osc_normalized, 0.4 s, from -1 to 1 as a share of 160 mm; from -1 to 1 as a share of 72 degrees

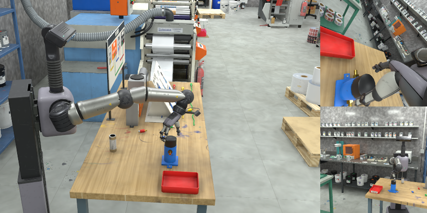R 552 -223 145, 0 0 -100, -93 -36 0, 79, tips 13 -6 104, 20 85 106, 5 85 105, -9 34 55. Base. Camera 82 -1622 945, 26 88 -40, 96 -27 2

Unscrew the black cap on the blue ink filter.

[0.017, 0.048, -0.124, 0.000, 0.000, 0.000, -0.64, 0.001, 0.055, 0.001, 0.000, -0.033, -0.002, -0.001, -0.047, 0.000, 0.000, 0.000, 0.000, 0.000, 0.000, 0.000]
